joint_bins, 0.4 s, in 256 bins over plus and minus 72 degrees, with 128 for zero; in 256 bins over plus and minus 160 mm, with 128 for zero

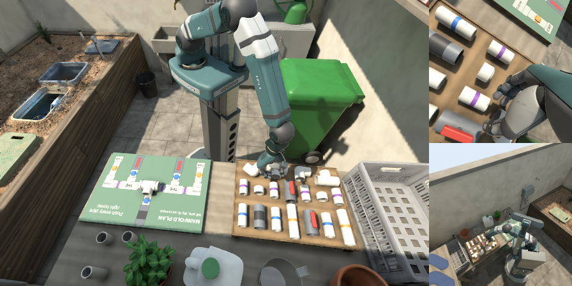R joints -83 54 90 36 145, 119 568 1033, -29 53 -80, 39 -70 -60, 36, tips 15 21 124, 24 72 126, 6 73 125. Torso joints 877. Base. Camera 537 697 1732, -39 -47 -79, -75 67 -2

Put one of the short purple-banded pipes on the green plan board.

129 139 121 125 127 96 128 128 128 128 128 128 128 128 128 128 128 128 128
